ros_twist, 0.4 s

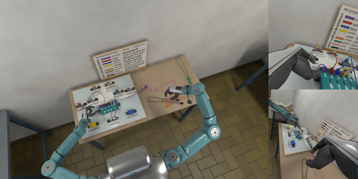R 472 -391 243, -3 31 -95, 75 63 18, 15, tips 15 25 125, 15 68 126, 7 43 74. L 620 155 71, 30 -76 -57, -93 -37 0, 15, tips 15 -26 124, 15 -68 125, 7 -44 75. Base. Camera 97 -28 1356, 41 -12 -90, -32 -95 -2

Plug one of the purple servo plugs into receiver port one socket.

right_twist: {linear: {x: 0.000, y: 0.000, z: 0.000}, angular: {x: 0.00, y: 0.00, z: 0.00}}
right_gripper: {position: 0.015}
right_thumb: {thumb_x: 0.000, thumb_y: 0.000, thumb_z: 0.000}
right_index: {index_x: 0.000, index_y: 0.000, index_z: 0.000}
right_middle: {middle_x: 0.000, middle_y: 0.000, middle_z: 0.000}
left_twist: {linear: {x: 0.032, y: -0.081, z: -0.030}, angular: {x: 0.00, y: 0.00, z: -0.10}}
left_gripper: {position: 0.015}
left_thumb: {thumb_x: 0.000, thumb_y: 0.000, thumb_z: 0.000}
left_index: {index_x: 0.000, index_y: 0.000, index_z: 0.000}
left_middle: {middle_x: 0.000, middle_y: 0.000, middle_z: 0.000}
cmd_vel: {linear: {x: 0.000, y: 0.000}, angular: {z: 0.000}}
